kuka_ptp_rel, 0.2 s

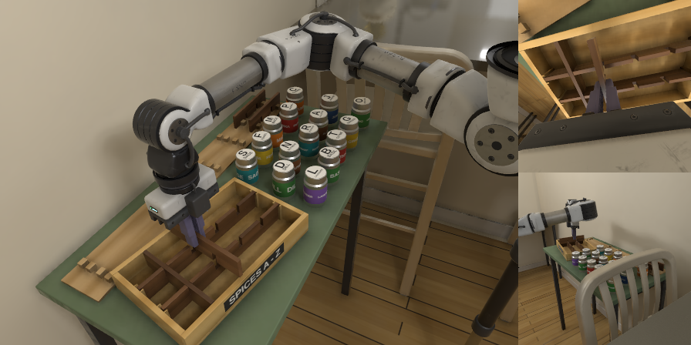R joints 21 98 -90 104 -79 88 90, 657 259 85, -5 1 -100, -15 -99 0, 7. Torso joints 586. Base. Camera 297 578 585, 44 -65 -62, -86 -51 -7

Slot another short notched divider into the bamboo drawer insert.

PTP_REL {A1 -0.30, A2 0.17, A3 -0.41, A4 -0.44, A5 -0.47, A6 0.07, A7 -0.18}
GRIP(0.1)
